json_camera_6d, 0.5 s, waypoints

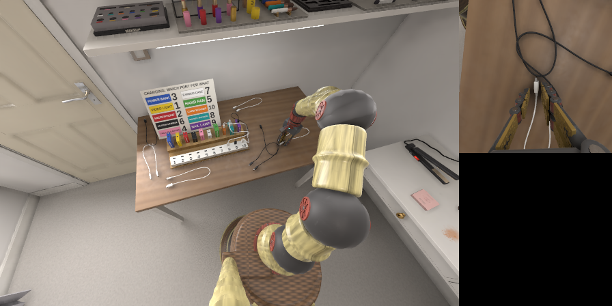R 348 -73 978, 0 51 86, -57 -71 42, 27. Base. Camera 827, 0 -51 -86
{"arm": {"position": [0.348, -0.073, 0.978], "rotation": [-0.822, 0.489, -0.292, -0.570, -0.706, 0.420], "gripper": 0.027}, "base": [0.000, 0.000, 0.000]}

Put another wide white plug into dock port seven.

{"arm": {"position": [0.348, -0.073, 0.978], "rotation": [-0.822, 0.488, -0.294, -0.570, -0.705, 0.422], "gripper": 0.000}, "base": [0.000, 0.000, 0.000]}
